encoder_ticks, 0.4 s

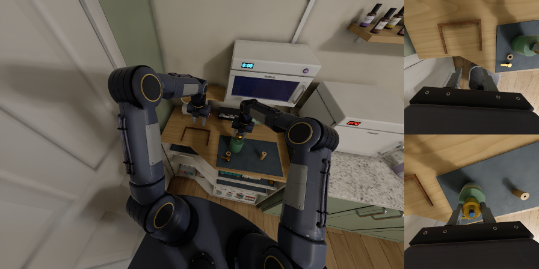R joints -17 66 9 59 -29 66 36, 586 6 142, -1 0 -100, 0 -100 0, 41. L joints -8 34 -10 85 -17 62 7, 521 239 233, 0 0 -100, 0 -100 0, 46. Torso joints 520. Base. Camera 44 29 787, 57 23 -79, 37 -93 0
1850,2795,2147,2724,1715,2803,2461,41,1962,2431,1939,3020,1859,2756,2133,46,520,0,0,2048

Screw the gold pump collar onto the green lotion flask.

1854,2806,2143,2728,1713,2786,2462,31,1963,2432,1939,3019,1859,2756,2132,46,520,0,0,2048
